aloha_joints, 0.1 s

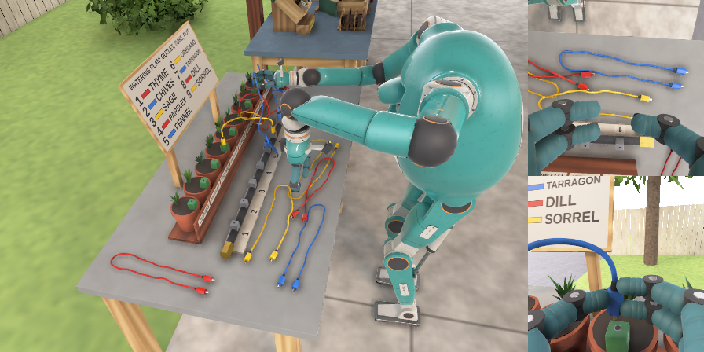R joints 36 36 -21 92 -15 -20 146, 686 -228 157, 98 21 0, 21 -98 1, 6, tips 0 -13 130, 12 9 131, -12 11 131. L joints 105 105 -90 114 -73 86 119, 369 419 222, 0 -1 -100, 0 100 -1, 26, tips 0 22 130, 12 -21 131, -12 -21 131. Torso joints 473. Base. Camera 196 1203 933, 25 -72 -65, -96 -25 -8
[1.837, 1.839, -1.567, 1.983, -1.267, 1.509, 2.070, 0.21, 0.000, 0.022, 0.130, 0.012, -0.021, 0.131, -0.012, -0.021, 0.131, 0.621, 0.635, -0.369, 1.609, -0.266, -0.356, 2.541, 0.04, 0.000, -0.013, 0.130, 0.012, 0.009, 0.131, -0.012, 0.011, 0.131, 0.473, 0.000, 0.000, 0.000]

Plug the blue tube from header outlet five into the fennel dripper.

[1.836, 1.838, -1.567, 1.982, -1.267, 1.509, 2.070, 0.21, 0.000, 0.023, 0.130, 0.012, -0.021, 0.131, -0.012, -0.021, 0.131, 0.627, 0.638, -0.376, 1.604, -0.262, -0.359, 2.537, 0.00, 0.000, 0.005, 0.117, 0.012, -0.006, 0.121, -0.012, -0.006, 0.122, 0.473, 0.000, 0.000, 0.000]
